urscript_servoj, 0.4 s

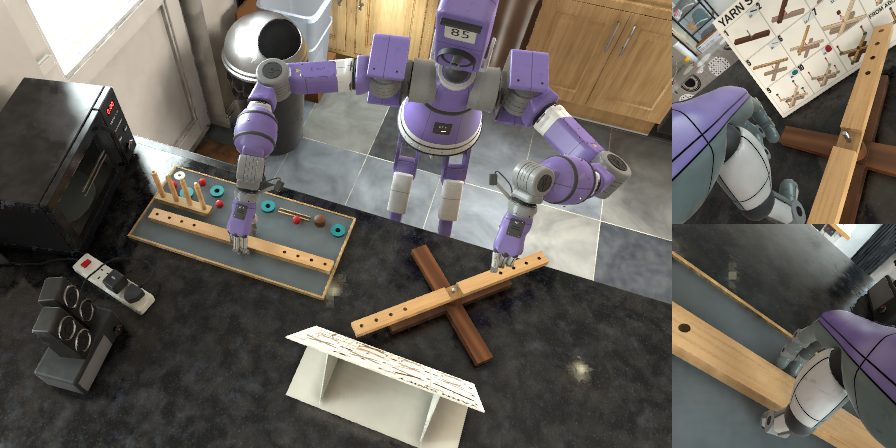R joints 92 85 -81 90 75 -43 21, 500 -502 26, 0 0 -100, 99 -15 0, 48, tips 15 15 124, 23 78 126, 7 79 125, -10 40 67. L joints 102 46 -59 109 63 -89 45, 539 150 193, 0 0 -100, -98 18 0, 28, tips 16 -17 107, 16 -77 107, 6 -43 74, -10 -41 66. Torso joints 462. Base. Camera 1288 -120 1345, -56 -9 -82, -18 98 1
servoj([1.6034, 1.4786, -1.4107, 1.5792, 1.3138, -0.7573, 0.3685]) # right
rq_move(127) # right
set_thumb([0.015, 0.015, 0.124]) # right
set_index([0.023, 0.078, 0.126]) # right
set_middle([0.007, 0.079, 0.125]) # right
set_ring([-0.010, 0.040, 0.067]) # right
servoj([1.7824, 0.8034, -1.0305, 1.9102, 1.0960, -1.5595, 0.7932]) # left
rq_move(181) # left
set_thumb([0.016, -0.017, 0.107]) # left
set_index([0.016, -0.077, 0.107]) # left
set_middle([0.006, -0.043, 0.074]) # left
set_ring([-0.010, -0.041, 0.066]) # left
set_torso([0.462])
set_base([0.000, 0.000, 0.0000])

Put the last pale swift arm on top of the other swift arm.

servoj([1.5972, 1.4759, -1.4134, 1.5778, 1.3092, -0.7482, 0.3733]) # right
rq_move(149) # right
set_thumb([0.015, 0.020, 0.124]) # right
set_index([0.023, 0.073, 0.126]) # right
set_middle([0.007, 0.074, 0.125]) # right
set_ring([-0.010, 0.040, 0.066]) # right
set_base([0.000, 0.000, -0.0003])
